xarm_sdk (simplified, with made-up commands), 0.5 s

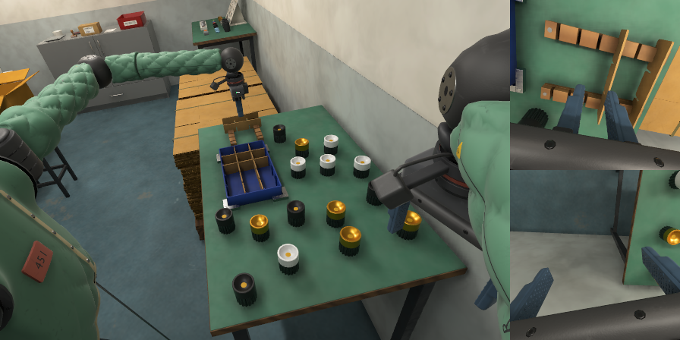R 654 -378 319, 0 0 -100, 0 100 0, 110. L 766 542 108, 0 0 -100, 27 96 0, 26. Base. Camera 396 -490 638, 29 74 -61, 89 -44 -12
right.set_servo_cartesian([653.8, -377.7, 319.5, -179.9, -0.1, 180.0])
right.set_gripper_position(850)
left.set_servo_cartesian([766.2, 542.2, 108.1, -179.7, 0.1, 164.4])
left.set_gripper_position(201)
base.move(0.0, 0.0, 0.0)

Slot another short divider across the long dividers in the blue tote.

right.set_servo_cartesian([653.8, -377.8, 319.2, -179.9, -0.1, 180.0])
left.set_servo_cartesian([775.1, 566.7, 93.1, -180.1, 0.2, 164.4])
